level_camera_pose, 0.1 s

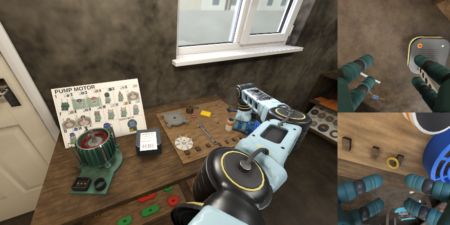R 387 511 564, 19 97 -17, 74 -3 67, 24, tips 19 -20 109, 19 21 109, -19 21 109, -19 -21 109. L -412 336 -321, 0 100 0, 47 0 88, 56, tips 19 36 131, 19 -36 131, -19 -37 131, -19 36 131. Base. Head -62 34. Camera 577, 0 57 82, 100 0 0
R597628391519597483574497567024t500500500i500500500m500500500r500500500 L397584170500600500547500588056t500500500i500500500m500500500r500500500 B500500500 E500500

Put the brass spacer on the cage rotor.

R598626393537592492527497596024
